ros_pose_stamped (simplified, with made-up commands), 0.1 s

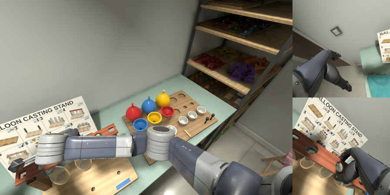R 387 272 1012, 0 0 -100, 91 42 0, 50, tips 15 13 124, 23 78 125, 6 78 125, -10 43 56, -22 42 51. L 162 684 1244, 0 -1 -100, -60 -80 0, 96, tips 15 12 123, 21 -106 124, 4 -106 125, -13 -107 122, -28 -104 102. Base. Camera 114 -7 1547, 71 -10 -70, -13 -99 0
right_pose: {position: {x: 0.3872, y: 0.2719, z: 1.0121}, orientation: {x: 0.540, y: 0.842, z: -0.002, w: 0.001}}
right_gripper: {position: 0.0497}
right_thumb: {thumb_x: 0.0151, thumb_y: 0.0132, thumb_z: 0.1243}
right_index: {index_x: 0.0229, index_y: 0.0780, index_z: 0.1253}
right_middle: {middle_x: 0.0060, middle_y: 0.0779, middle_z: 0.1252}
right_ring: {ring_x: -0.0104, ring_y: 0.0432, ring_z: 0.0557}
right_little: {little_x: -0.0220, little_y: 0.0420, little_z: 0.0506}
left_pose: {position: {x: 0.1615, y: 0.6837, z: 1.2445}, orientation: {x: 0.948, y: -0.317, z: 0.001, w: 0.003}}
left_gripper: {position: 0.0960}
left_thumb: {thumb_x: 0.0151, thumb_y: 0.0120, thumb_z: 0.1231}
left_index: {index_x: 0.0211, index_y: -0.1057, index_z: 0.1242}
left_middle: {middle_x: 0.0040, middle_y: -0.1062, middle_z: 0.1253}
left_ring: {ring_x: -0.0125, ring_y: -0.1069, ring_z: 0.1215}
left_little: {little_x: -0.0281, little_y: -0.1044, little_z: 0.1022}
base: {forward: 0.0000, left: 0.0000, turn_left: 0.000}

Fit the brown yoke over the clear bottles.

right_pose: {position: {x: 0.3871, y: 0.2724, z: 1.0103}, orientation: {x: 0.540, y: 0.842, z: 0.001, w: -0.001}}
right_gripper: {position: 0.0353}
right_thumb: {thumb_x: 0.0182, thumb_y: 0.0491, thumb_z: 0.1153}
right_index: {index_x: 0.0216, index_y: 0.0593, index_z: 0.1215}
right_middle: {middle_x: 0.0054, middle_y: 0.0604, middle_z: 0.1195}
right_ring: {ring_x: -0.0106, ring_y: 0.0435, ring_z: 0.0555}
right_little: {little_x: -0.0213, little_y: 0.0411, little_z: 0.0512}
left_pose: {position: {x: 0.1615, y: 0.6837, z: 1.2444}, orientation: {x: 0.948, y: -0.317, z: 0.000, w: 0.002}}
